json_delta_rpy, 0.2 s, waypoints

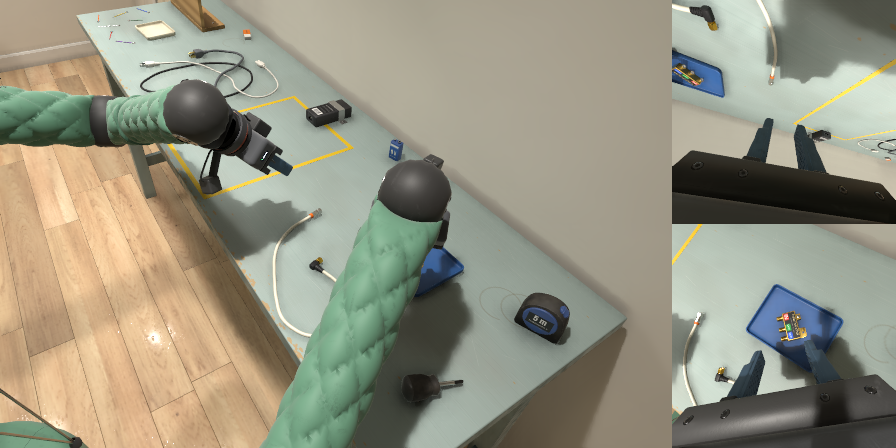R 934 -109 86, 29 39 -87, 82 -58 1, 56. L 787 102 136, 61 26 -75, -40 92 0, 30. Camera 602 -549 631, 31 66 -69, 92 -39 4

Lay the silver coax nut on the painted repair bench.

{"right": {"position": {"x": -35.9, "y": -11.1, "z": 57.7}, "rotation": {"roll": 0.7, "pitch": -0.1, "yaw": 0.0}}, "left": {"position": {"x": -0.4, "y": 0.0, "z": -0.1}, "rotation": {"roll": -0.6, "pitch": -0.3, "yaw": 0.4}}}
